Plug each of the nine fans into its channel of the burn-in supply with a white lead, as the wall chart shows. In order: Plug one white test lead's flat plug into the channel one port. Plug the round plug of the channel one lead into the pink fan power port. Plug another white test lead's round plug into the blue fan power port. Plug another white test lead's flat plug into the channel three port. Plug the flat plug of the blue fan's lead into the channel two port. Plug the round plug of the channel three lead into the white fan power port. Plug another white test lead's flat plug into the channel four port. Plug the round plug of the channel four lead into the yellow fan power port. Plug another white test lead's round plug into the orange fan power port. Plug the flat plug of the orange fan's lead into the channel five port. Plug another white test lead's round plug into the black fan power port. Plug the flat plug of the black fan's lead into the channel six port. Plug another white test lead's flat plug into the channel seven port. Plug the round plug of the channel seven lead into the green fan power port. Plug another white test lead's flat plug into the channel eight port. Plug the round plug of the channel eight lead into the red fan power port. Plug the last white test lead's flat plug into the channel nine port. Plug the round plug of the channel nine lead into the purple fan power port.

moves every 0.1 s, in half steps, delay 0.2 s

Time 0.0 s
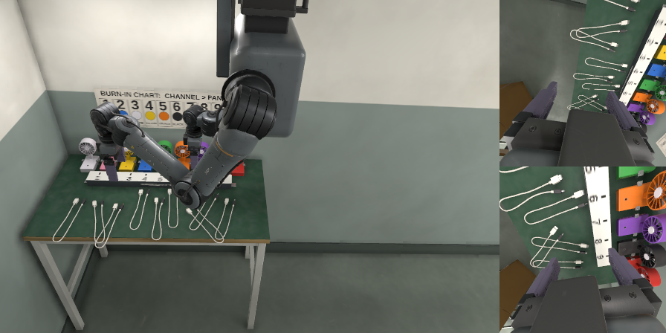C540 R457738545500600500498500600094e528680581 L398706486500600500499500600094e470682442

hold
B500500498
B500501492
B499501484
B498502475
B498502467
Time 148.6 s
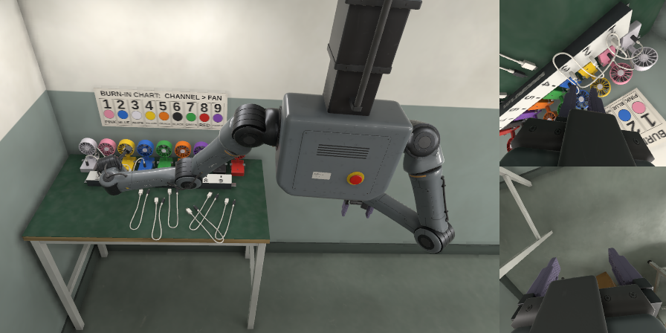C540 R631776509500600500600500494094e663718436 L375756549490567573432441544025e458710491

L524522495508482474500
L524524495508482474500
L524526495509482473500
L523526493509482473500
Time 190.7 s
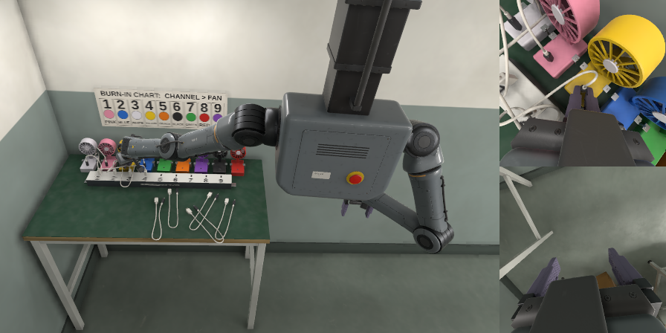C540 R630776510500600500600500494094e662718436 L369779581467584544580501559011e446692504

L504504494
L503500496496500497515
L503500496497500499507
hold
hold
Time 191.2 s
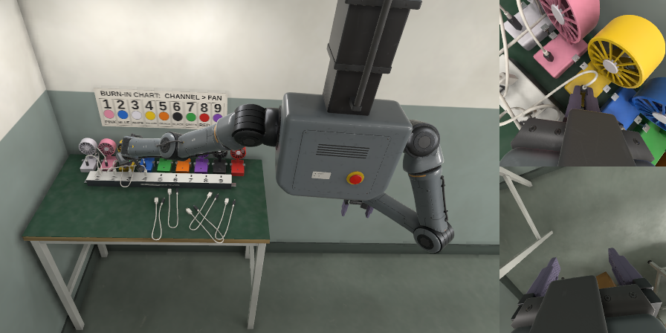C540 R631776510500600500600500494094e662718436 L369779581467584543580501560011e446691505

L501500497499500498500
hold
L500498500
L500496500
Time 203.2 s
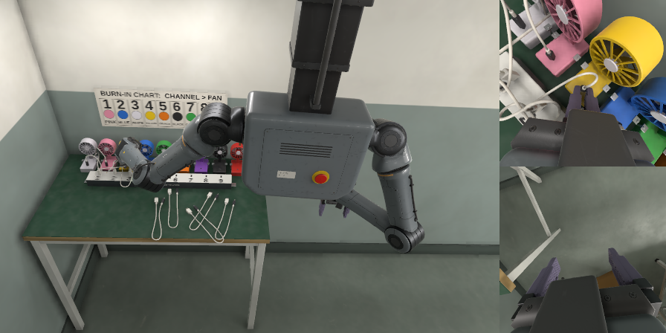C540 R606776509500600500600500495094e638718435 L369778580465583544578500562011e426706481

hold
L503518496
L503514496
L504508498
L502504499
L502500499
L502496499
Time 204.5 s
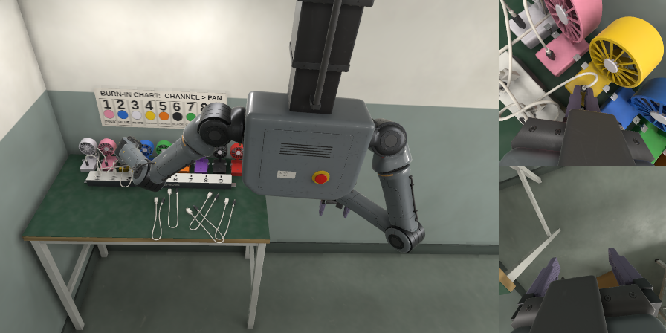C540 R606776509500600500600500495094e638718436 L369778580466584542578501562011e426706481

hold
hold
hold
hold
hold
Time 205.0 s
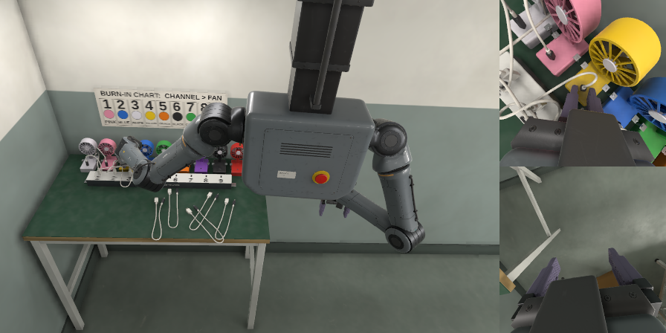C540 R606776509500600500600500495094e638718435 L370778580466584543578501562020e426706481

hold
L504486494
L510470489
L511456486
L511446486
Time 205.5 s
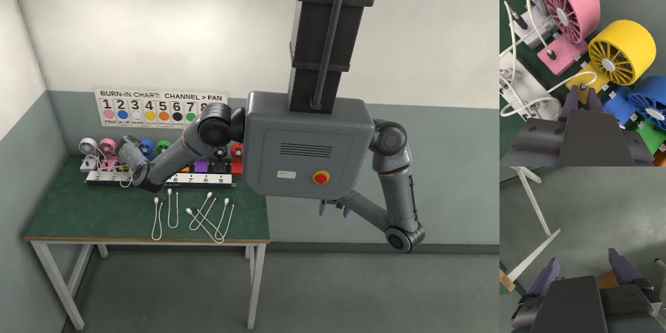C540 R606776509500600500600500495094e638718435 L370775579466584543578500562020e426706480

L509438487
L508438489
L506450493e492494493
L503464496
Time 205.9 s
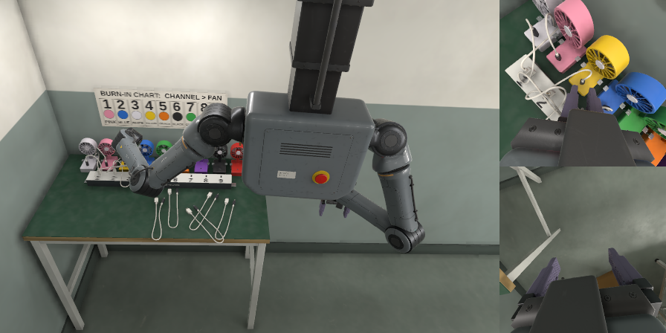C540 R606776509500600500600500495094e638718435 L373763576466584543578501562020e425706474

L499480498
hold
L500500500
hold
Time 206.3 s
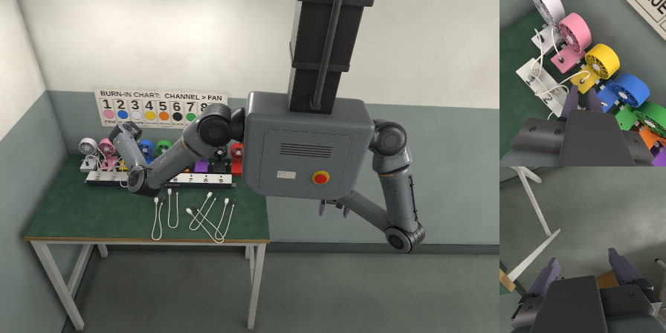C540 R606776509500600500600500495094e638718436 L373756575466584543578501562020e424705473

hold
R500490500e497490499 L500490500e500490500
R500474500e497472499 L500474500e500472500
R500460500e503460501 L501460502e500460500
R500452500e511456504 L500452500e501458502
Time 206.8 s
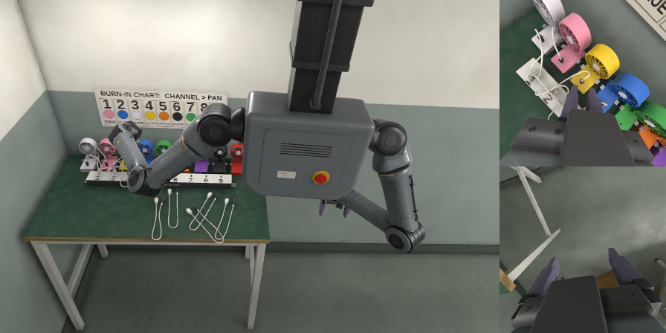C540 R606775509500600500600500495094e638717436 L373755575466584542578501562020e424704473

R500450500e511456504 L500452500e501460502
R500454500e505458502 L500456500e500458500
R498464501e493462499 L500464500e500460500
R498480501e480472494 L500478500e501466497
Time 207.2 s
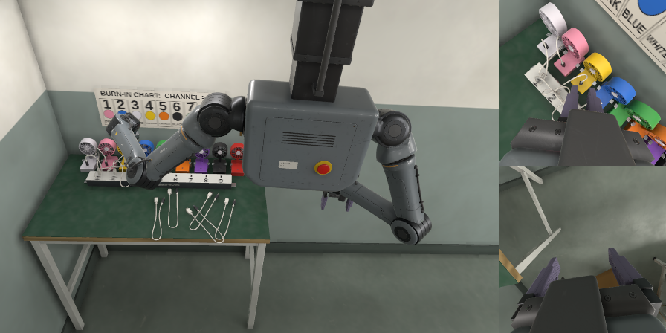C540 R606764509500600500600500495094e640707436 L373745575466584543578500562020e424695473

R500494500
hold
hold
hold
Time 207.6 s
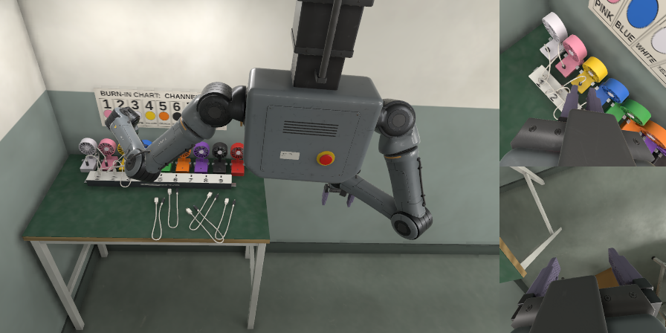C540 R606759509500600500600500495094e637701435 L373740575466584543578501562020e424688473

hold
R500500500 B499496501
L500500500 B497486504
B495473509
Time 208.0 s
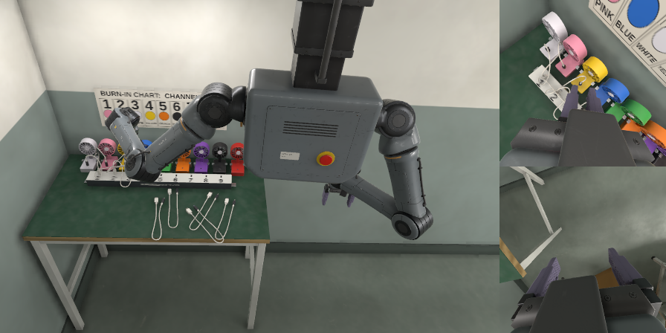C540 R606759509500600500600500495094e638701435 L373740575466584542578501562020e424689473

B493460513
B492450516
B491444518
B490443518
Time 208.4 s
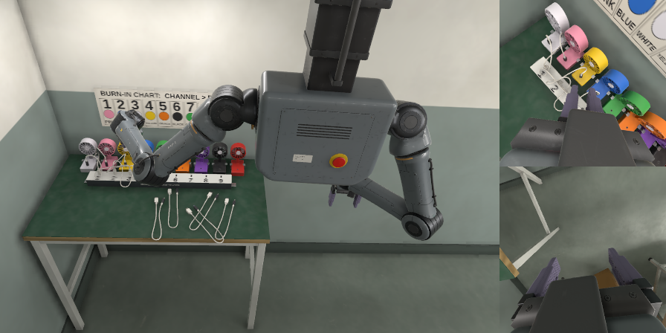C540 R615760508500600500600500497094e649701435 L381740569465584542577501564020e435689467

B490447517
B492455515
B494466511
B496479507
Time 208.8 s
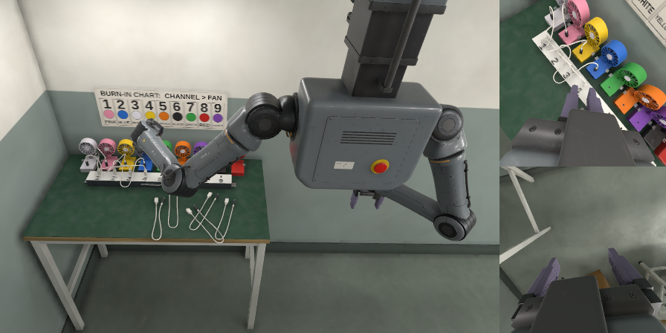C540 R638759506500600500600500503094e675701436 L400740554463584540573500568020e459689456

hold
hold
hold
hold
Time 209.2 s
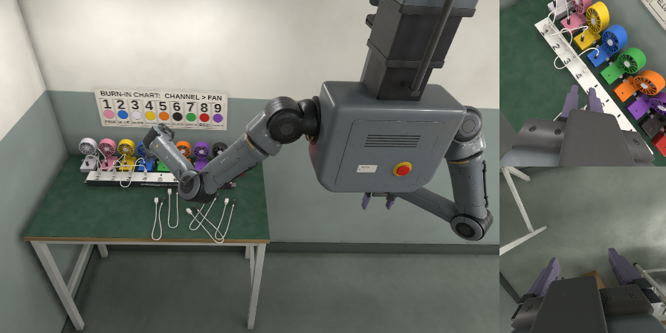C540 R647759506500600500600500505094e686701436 L409740548462584539571500570020e469689451

hold
hold
hold
hold
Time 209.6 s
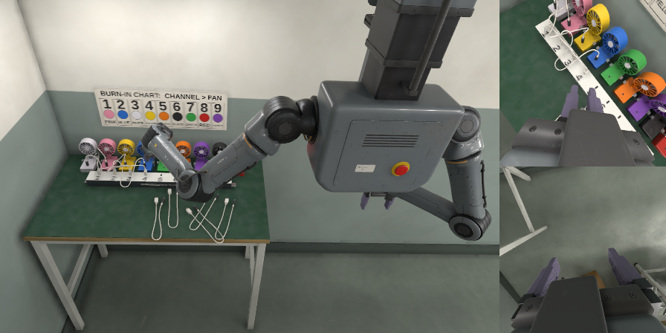C540 R646759506500600500600500505094e685701436 L408740548462584539572500570020e469689452

Le523522511
Le544540523
Le550542527
Le550536529
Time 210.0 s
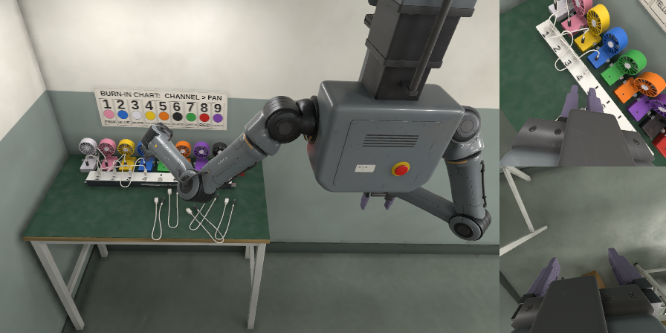C540 R646759506500600500600500505094e685701436 L407740548462584539572501570020e471691453

Le549532530
Le547528530
Le533520522
hold
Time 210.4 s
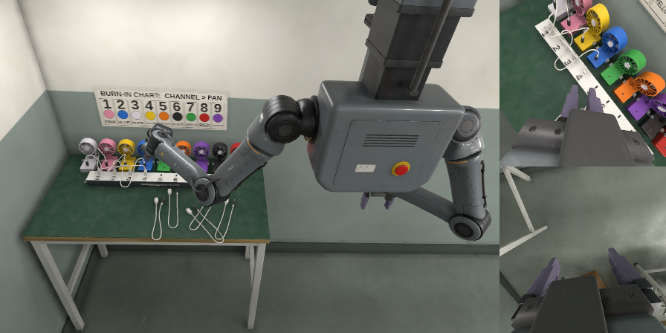C540 R646759506500600500600500505094e685701436 L408740548462584539572500570020e482699459

hold
L495502498503494497500
L490506495506486494500
L485508493509480490500
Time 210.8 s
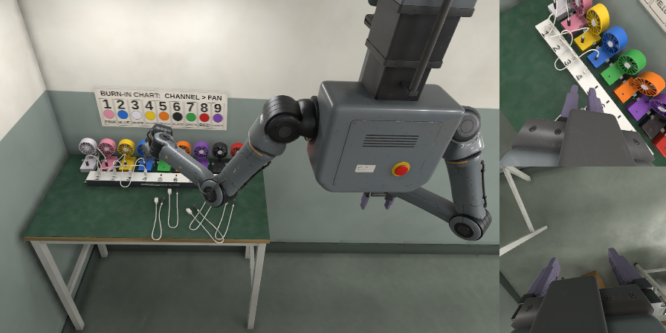C540 R646759506500600500600500505094e685701437 L408740548462584539572500570020e486701462

L482508491511476490500
L481510490511474490500
L483510489512472487500
L486510490512472487500
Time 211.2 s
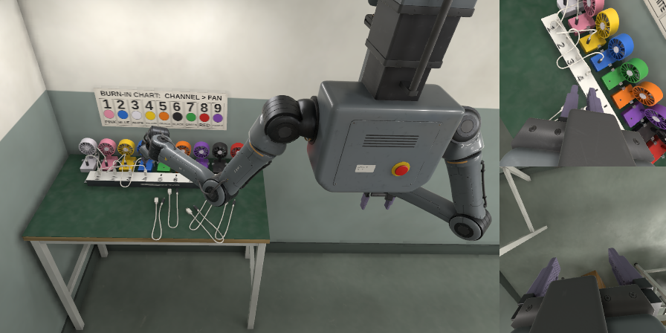C540 R646759506500600500600500505094e685701437 L405741547462584539561491579020e488702464

L486510490512472487500
L488512489512472487500
L488512489512474487500
L492512490511474490500
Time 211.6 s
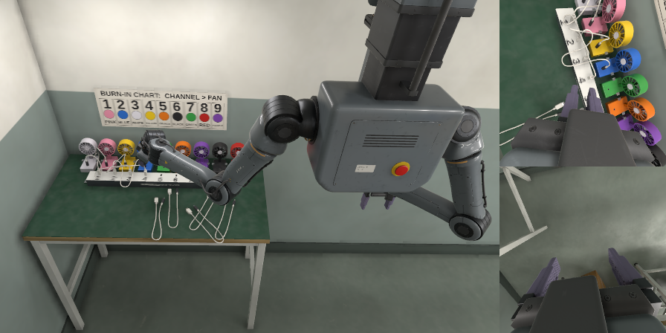C540 R646759506500600500600500505094e685701437 L402744545462584539544479588020e490703467

L494510489511472490500
L497510491512472487500
L499512490512474487500
L501512491514476485500
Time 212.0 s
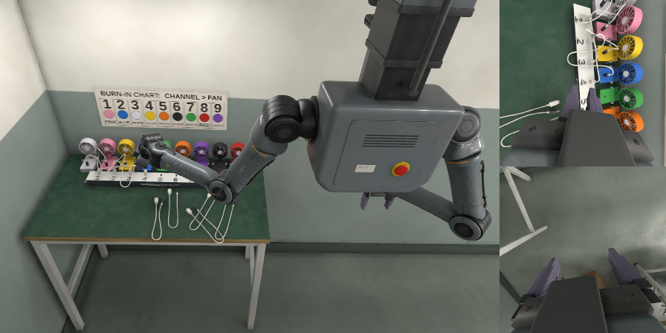C540 R646759506500600500600500505094e685701437 L399746542462584539522468592020e493704469

L503512490515478482500
L504512494515478482500
L506512492515478482500
L509514490515478482500
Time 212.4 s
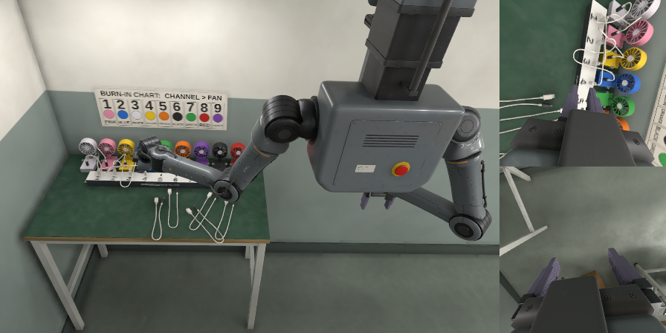C540 R646759506500600500600500505094e685701437 L399749540464584541497455589020e496704473

L509514490515478482500
L510514492515478482500
L509512495515480482500
L510512492515480482500
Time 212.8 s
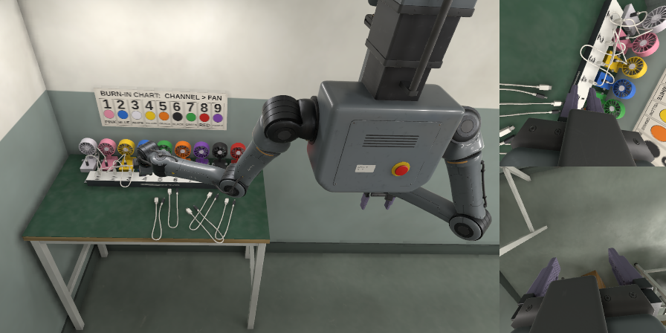C540 R646759506500600500600500505094e685701437 L401752538469584545475447581020e500705479

L510512492517478481500
L513514493517478481500
L513514493515478482500
L510512492515480482500
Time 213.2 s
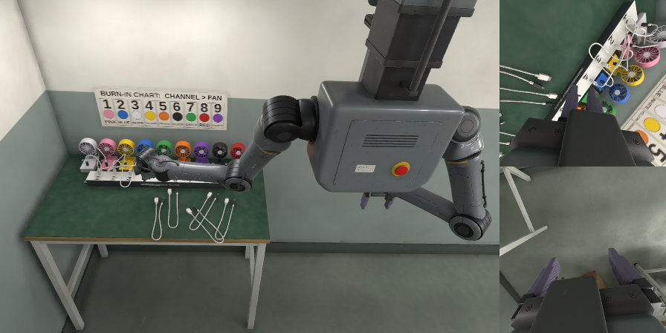C540 R646759506500600500600500505094e685701437 L403755537473582551455443568020e504704485

L511514494516482479500
L513514495515486476500
L518512496514490474500
L518512496514490474500
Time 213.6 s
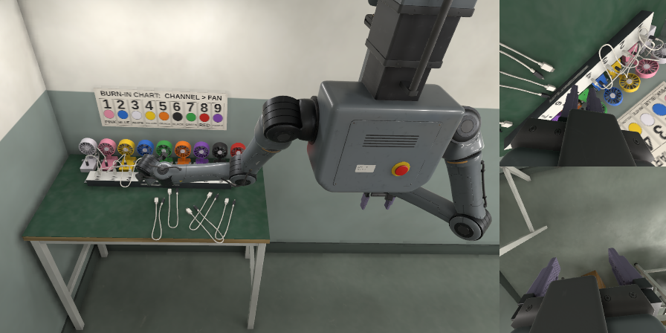C540 R646759506500600500600500505094e685701437 L406758535477579557436443552020e506702490

L518512496516490473500
L520512497516492473500
L520512497516492473500
L520514497516490473500
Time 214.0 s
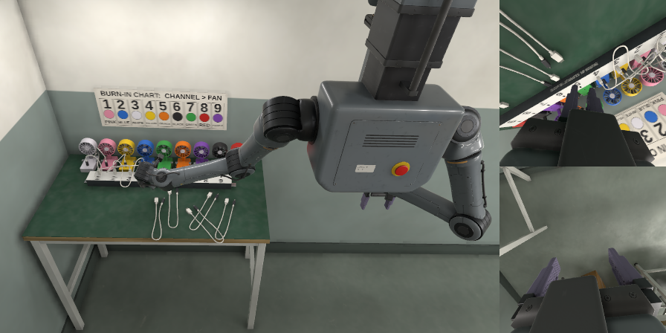C540 R646759506500600500600500505094e685701436 L409760535486576564424451542020e502698496

L520516497514490474500
L520518497514492474500
L518518496516492473500
L518520496516492473500
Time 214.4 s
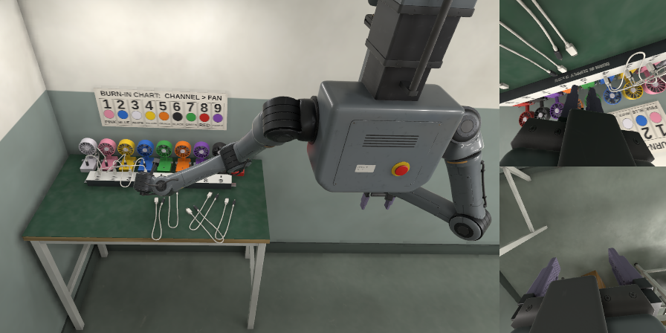C540 R646759506500600500600500505094e685701436 L415764534497568573411465529020e498695498

L517524494514490474500
L516534492509488471500
L514544493505488473500
L510542492503490478500
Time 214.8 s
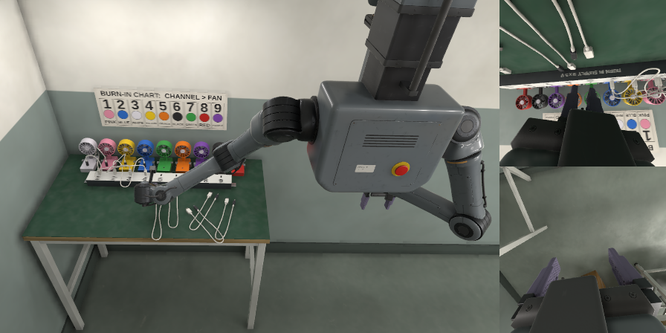C540 R646759506500600500600500505094e685701436 L418768533505558581404482519020e493693496

L506534494501492485500
L503520497499496492500
hold
hold
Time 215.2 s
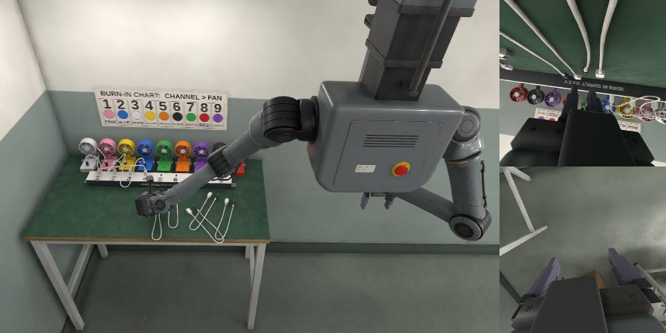C540 R646759506500600500600500505094e685701436 L421777532508554584401498511020e488695489

hold
L500508500500498500497
L500516500
L499520498500498500507
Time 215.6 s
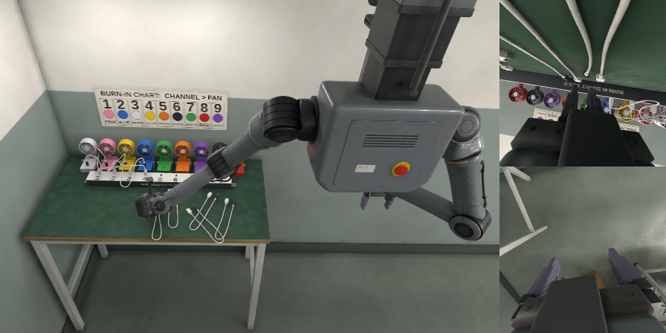C540 R646759506500600500600500505094e685701437 L421778532509554583401500511020e488695489

L499518498e491504475
L500518500
L500518500498498501500
L500510500
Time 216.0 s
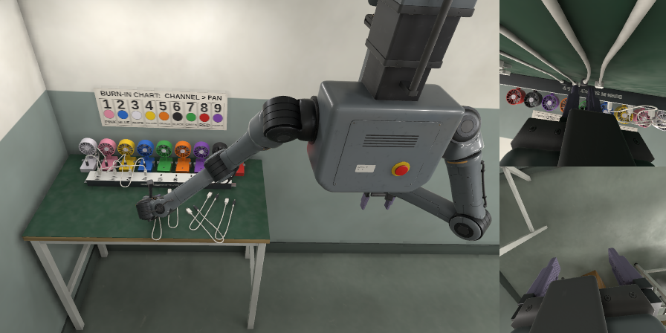C540 R646759506500600500600500505094e685701436 L421782532508554584400500509017e486696485

hold
L500500500
hold
hold
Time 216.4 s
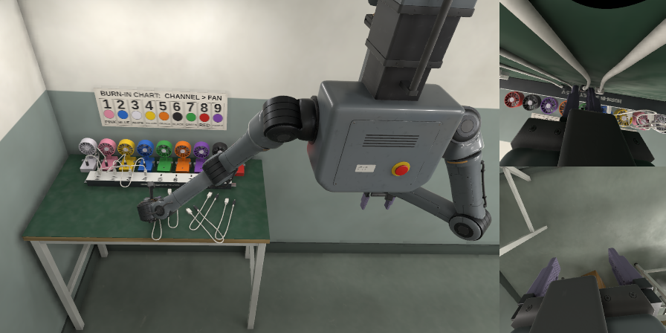C540 R646759506500600500600500505094e685701436 L421784532507555583400500508017e485696482

hold
L500500500500500500483
hold
hold
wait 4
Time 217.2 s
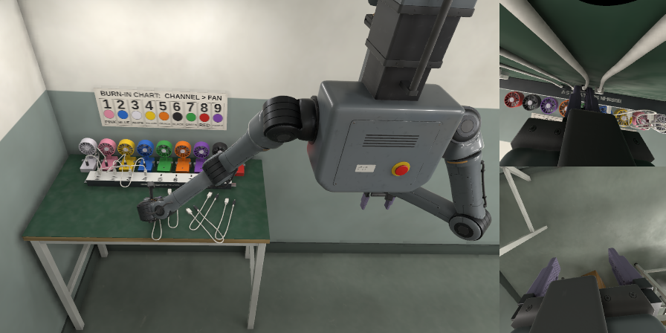C540 R646759506500600500600500505094e685701436 L421784531507555583400500508011e485696482

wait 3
L498502501
hold
hold
L498486501496504501500
L498472501490510501500
L500462506482516504500
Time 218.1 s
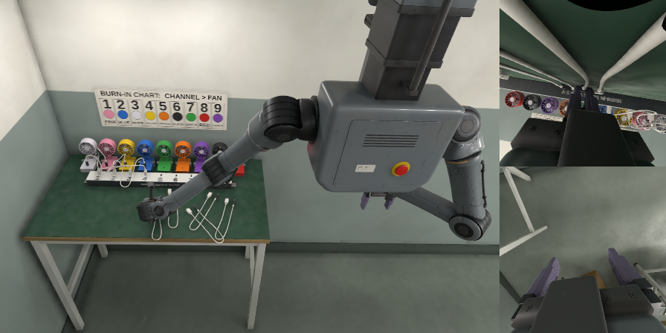C540 R646759506500600500600500505094e685701436 L421784532507555583400500509011e485696482

L501458510479520505500
L507462519477522506500
L509468526477522508500
L513470536477522508500
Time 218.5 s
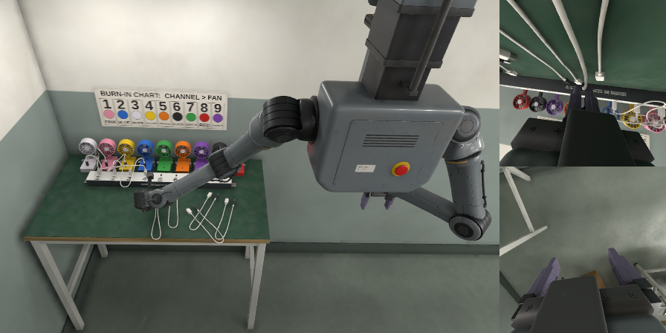C540 R646759506500600500600500505094e685701436 L421777533514565575402499520011e490695490

L514474540479522507500
L515478542480522509500
L516482539478522510500
L516486535477522508500
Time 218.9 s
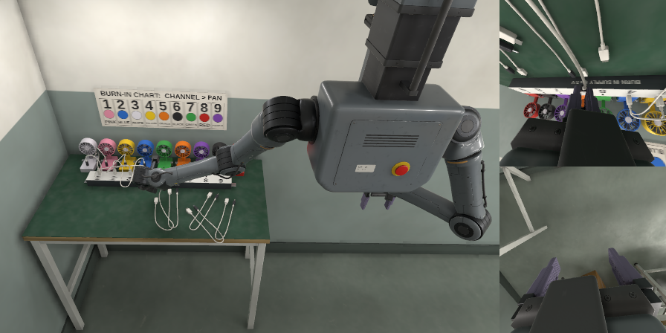C540 R646759506500600500600500505094e685701436 L423770539521577561406498535011e495696494

L513488530479522507500
L511492526485524512500
L510496522489524517500
L511496519491524518500
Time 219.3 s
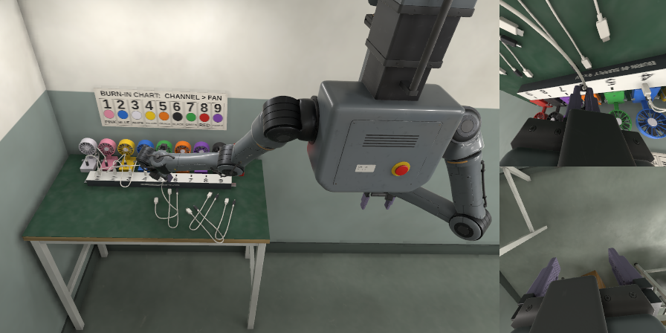C540 R646759506500600500600500505094e685701436 L427766548524588540415499553011e495696494

L511494519491526518500
L509494520491526518500
L509496520491526518500
L510496518491526518500
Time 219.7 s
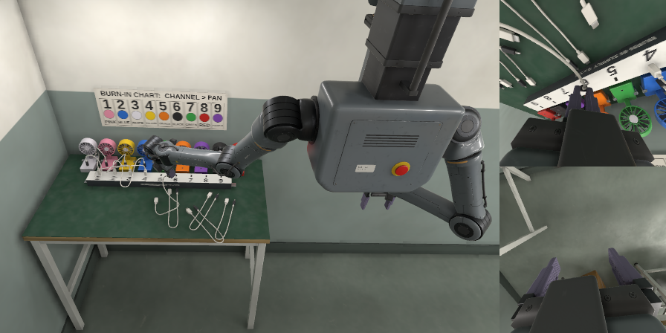C540 R646759506500600500600500505094e685701436 L429765552519594529427494568011e496697493

L510496518492524520500
L510496516492524520500
L510496516491526518500
L508498516491526518500
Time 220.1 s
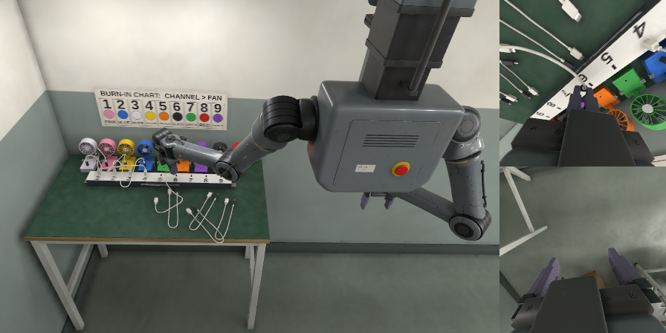C540 R646759506500600500600500505094e685701436 L432764557509598519444489582011e497698491

L508498516491526518500
L507496514491524518500
L507496514491524518500
L507498514491526518500
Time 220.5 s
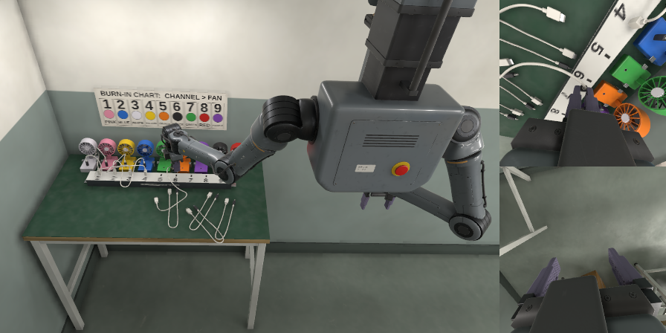C540 R646759506500600500600500505094e685701436 L434764560498599511463489592011e496699488

L507498514491526518500
L507498514491526518500
L507496514491526518500
L507496514491524518500
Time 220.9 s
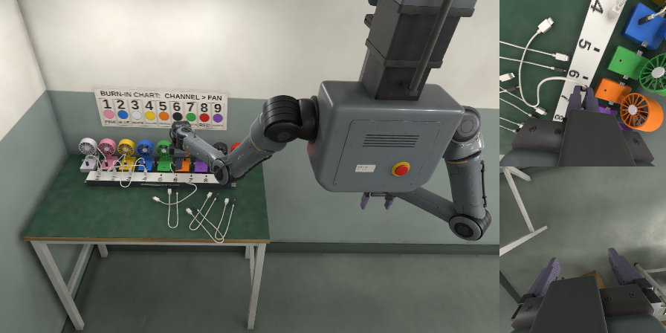C540 R646759506500600500600500505094e685701436 L435763563486599506483492598011e493699486

L507498514491524518500e478492491
L507500514495528517500
L508500516500530513500
L510502518503530509500
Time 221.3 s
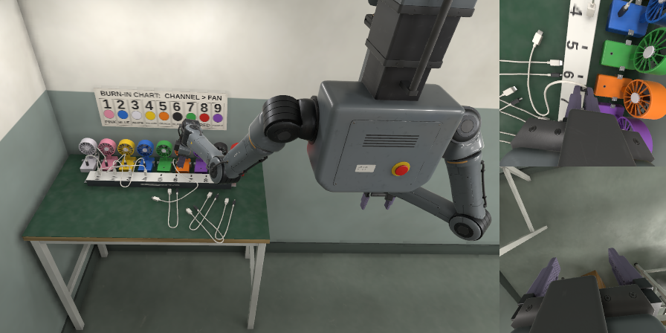C540 R646759506500600500600500505094e685701436 L437763567472596503503498600011e489698484

L510504516503530509500
L510506516505530509500
L510510516505530509500
L509512514506530511500
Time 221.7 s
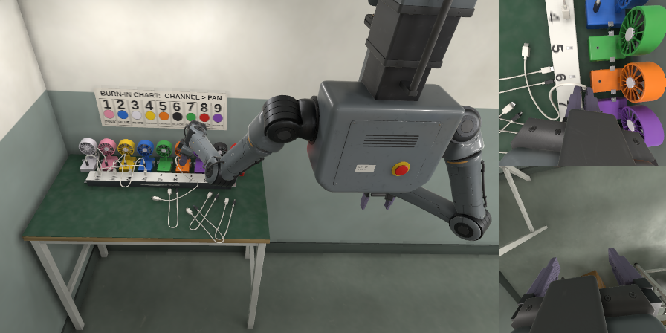C540 R646759506500600500600500505094e685701436 L439763570466593511527498596011e487698480

L510512516506532511500
L510516516505532509500
L508516516505530509500
L506518517505530509500
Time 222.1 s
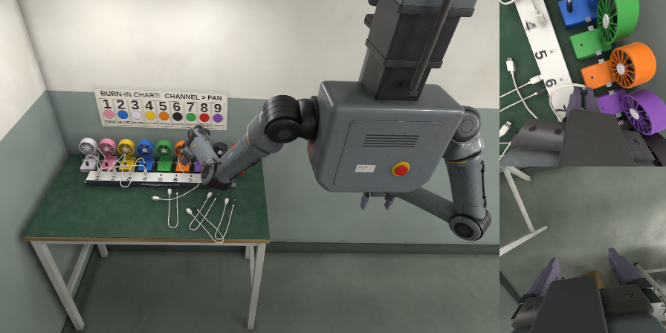C540 R646759506500600500600500505094e685701436 L441766573463590524549497587011e484697476

L504518518505532509500
L501520521505530509500
L491522522505528507500
L475524519503522503500e485482524
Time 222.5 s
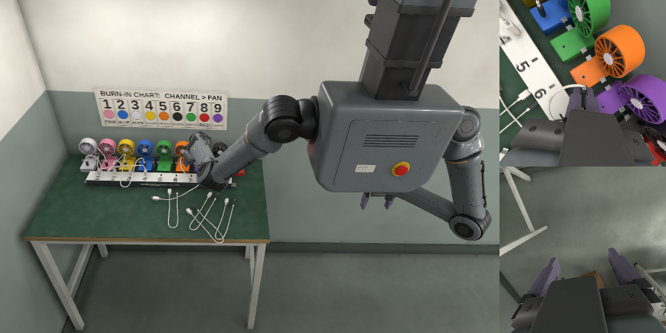C540 R646759506500600500600500505094e685701436 L443770577464586536569498573011e480696474

L462520513501514502500
L472510506500508500500
L492504503
hold
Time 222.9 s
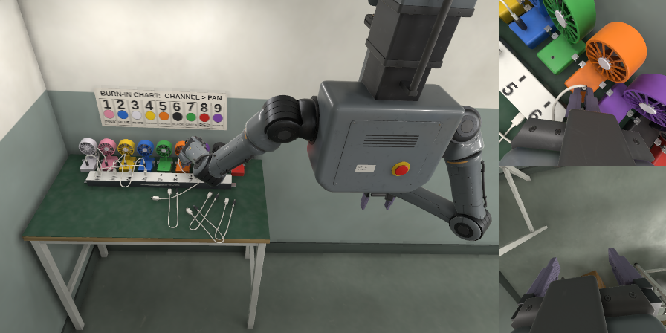C540 R646759506500600500600500505094e685701436 L437775581467584544580500560011e478692479

L502500499
hold
L500502500501500502500
L502504499
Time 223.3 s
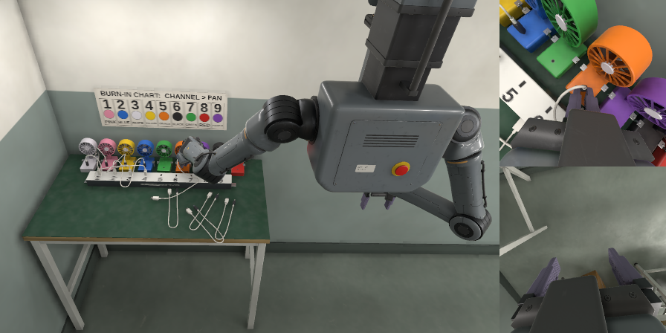C540 R646759506500600500600500505094e685701436 L437775582468584544581499559011e478692479

L504504499
L504502499501500502500
hold
hold
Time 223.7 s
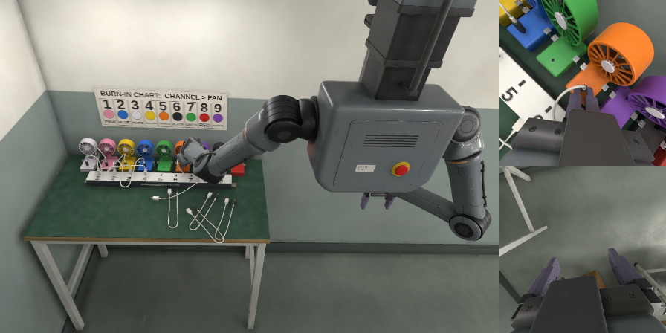C540 R646759506500600500600500505094e685701436 L437776582468584544581500559011e478692479

hold
L500504500
L500508500
L501508502
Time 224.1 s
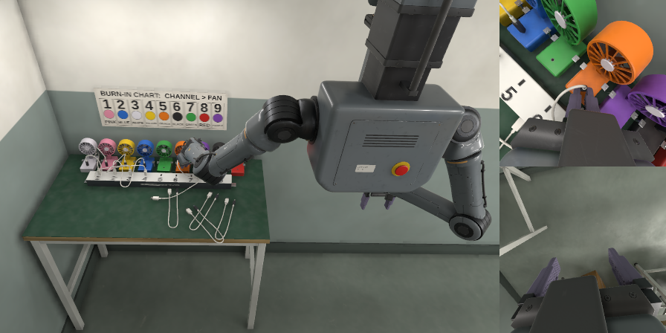C540 R646759506500600500600500505094e685701436 L437776582467583545581500559011e478692479

L500510500
L500512500
L500512500
L502514499
